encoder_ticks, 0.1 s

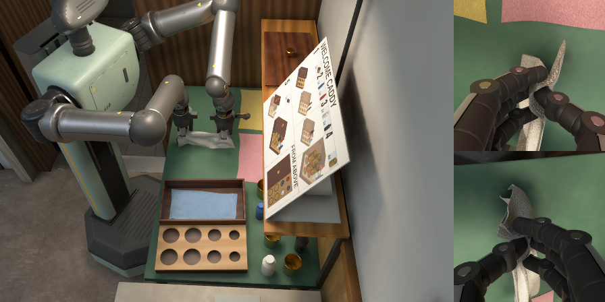R joints 104 -4 -104 115 -55 6 97, 291 154 904, -12 24 -96, -38 88 27, 0, tips 0 -11 143, 23 -6 142, 0 7 148, -23 -2 144. L joints 119 24 -132 116 -68 17 -74, 437 215 901, -11 24 -97, 39 -88 -26, 0, tips 0 14 143, 23 8 143, 0 -4 148, -23 7 143. Torso joints 703. Base. Camera 908 -696 2065, -28 55 -78, 89 45 0
3233,1998,862,3352,1427,2112,3147,0,0,-11,143,23,-6,142,0,7,148,-23,-2,144,3403,2326,552,3372,1270,2238,1209,0,0,14,143,23,8,143,0,-4,148,-23,7,143,703,0,0,2048

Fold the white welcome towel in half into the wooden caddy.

3230,1999,845,3355,1421,2103,3147,0,0,2,137,23,-6,142,0,-7,142,-23,-5,143,3382,2325,559,3364,1284,2214,1215,0,0,2,138,23,8,143,0,9,142,-23,7,143,704,0,0,2048
